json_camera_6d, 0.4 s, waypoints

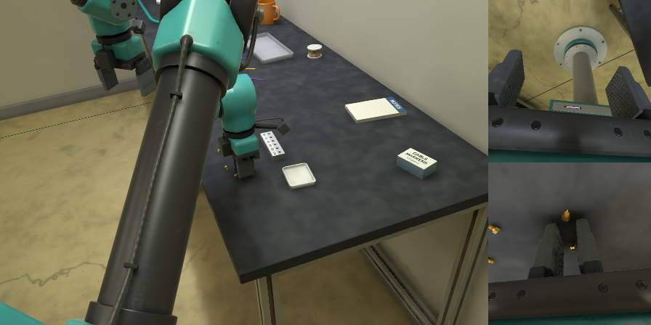R -1 14 986, 10 80 59, 35 53 -78, 18. L -252 -169 916, 10 80 59, 89 19 -42, 94. Camera 605, -10 -80 -59
{"right": {"position": [-0.001, 0.014, 0.986], "rotation": [0.932, -0.280, 0.232, 0.350, 0.525, -0.776], "gripper": 0.018}, "left": {"position": [-0.252, -0.169, 0.916], "rotation": [0.448, -0.564, 0.694, 0.888, 0.191, -0.418], "gripper": 0.094}}

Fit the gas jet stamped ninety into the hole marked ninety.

{"right": {"position": [-0.001, 0.016, 0.988], "rotation": [0.932, -0.279, 0.230, 0.349, 0.527, -0.775], "gripper": 0.015}, "left": {"position": [-0.252, -0.169, 0.916], "rotation": [0.448, -0.564, 0.694, 0.888, 0.191, -0.418], "gripper": 0.094}}
